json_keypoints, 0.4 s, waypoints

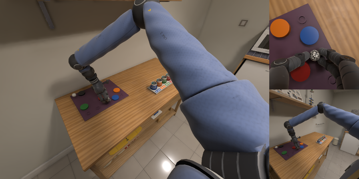R 765 -78 38, -7 -28 -96, -98 22 0, 23, tips 0 -24 177, 15 21 178, -15 22 178. Base. Head -24 40. Camera 136 -38 628, 70 -31 -64, -41 -91 0
{"arm": {"points": [773.2, -44.1, 152.3, 786.1, -82.8, 37.5, 744.5, -73.6, 37.6], "thumb": [0.0, -23.6, 176.7], "index": [15.2, 21.2, 178.2], "middle": [-15.2, 21.6, 178.0]}, "base": [0.0, 0.0, 0.000], "head": [-0.422, 0.695]}

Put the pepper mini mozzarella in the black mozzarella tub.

{"arm": {"points": [772.3, -44.4, 152.0, 776.2, -80.9, 37.2, 753.3, -75.9, 37.2], "thumb": [0.0, -12.3, 173.3], "index": [15.2, 12.5, 175.5], "middle": [-15.2, 13.5, 175.2]}, "base": [0.0, -0.1, 0.000]}
